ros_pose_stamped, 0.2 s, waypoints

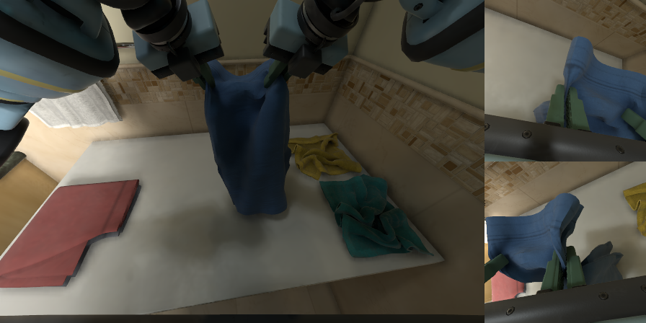R 547 -62 1163, 55 31 -78, 13 -95 -28, 7. L 547 71 1163, 63 -18 -76, 6 -96 28, 5. Base. Head 0 46. Camera 204 0 1284, 70 0 -72, 0 -100 0
right_pose: {position: {x: 0.5465, y: -0.0616, z: 1.1627}, orientation: {x: -0.942, y: -0.020, z: -0.296, w: 0.156}}
right_gripper: {position: 0.0065}
left_pose: {position: {x: 0.5467, y: 0.0709, z: 1.1631}, orientation: {x: 0.934, y: 0.074, z: 0.326, w: 0.123}}
left_gripper: {position: 0.0055}
base: {forward: 0.0000, left: 0.0000, turn_left: 0.000}
head: {pan: -0.001, tilt: 0.801}

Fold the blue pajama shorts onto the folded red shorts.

right_pose: {position: {x: 0.5455, y: -0.0616, z: 1.1776}, orientation: {x: -0.941, y: -0.021, z: -0.301, w: 0.156}}
right_gripper: {position: 0.0042}
left_pose: {position: {x: 0.5457, y: 0.0709, z: 1.1771}, orientation: {x: 0.934, y: 0.075, z: 0.327, w: 0.123}}
left_gripper: {position: 0.0071}
base: {forward: 0.0001, left: 0.0002, turn_left: 0.000}
head: {pan: -0.001, tilt: 0.802}
